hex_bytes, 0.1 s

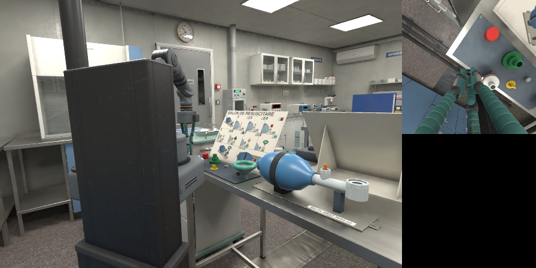R -76 238 1105, 0 100 0, 92 0 39, 14. Base. Camera 1199, -1 15 99, 100 4 0

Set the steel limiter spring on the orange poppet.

74584479E78A85C7FDECB800800800
